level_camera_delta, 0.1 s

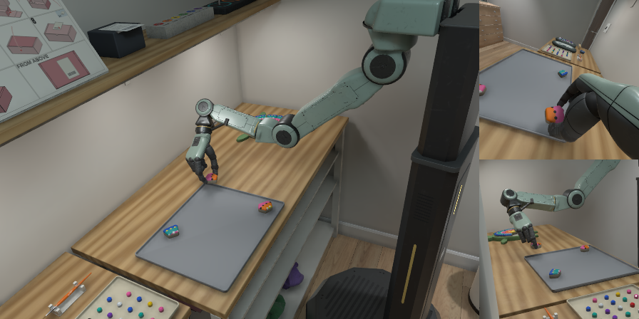R -190 819 1188, 23 95 -20, -59 -3 -81, 25, tips 19 24 148, 20 85 150, 8 53 77, -14 50 70. Base. Camera 893, -5 53 84, 100 9 0

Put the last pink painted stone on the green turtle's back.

R518497526498527501485t501516497i502485497m500501499r500501498 B500500500
